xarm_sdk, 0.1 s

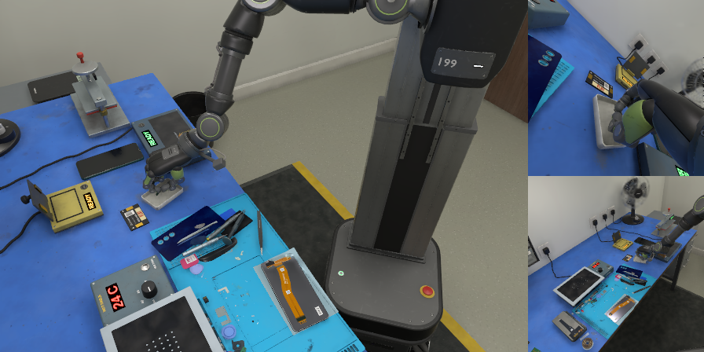R 309 -612 778, 13 -21 -97, 53 -81 24, 0, tips 18 42 97, 22 58 96, 6 51 61, -12 47 56, -26 45 51. Camera 934 -178 1502, -70 -19 -69, -26 97 -1
arm.set_servo_cartesian([309.5, -612.1, 777.8, 165.9, 0.3, 33.1])
arm.set_gripper_position(0)
arm.move_thumb(18.0, 42.1, 97.4)
arm.move_index(22.0, 58.4, 95.9)
arm.move_middle(6.4, 50.9, 61.1)
arm.move_ring(-12.1, 47.3, 55.8)
arm.move_little(-25.6, 44.9, 51.2)

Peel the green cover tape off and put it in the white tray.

arm.set_servo_cartesian([309.8, -612.1, 778.1, 165.9, 0.3, 33.1])
arm.set_gripper_position(51)
arm.move_thumb(18.0, 34.1, 97.4)
arm.move_index(21.0, 66.4, 97.9)
arm.move_middle(6.4, 49.9, 64.1)
arm.move_ring(-12.1, 47.3, 56.8)
arm.move_little(-25.6, 43.9, 54.2)
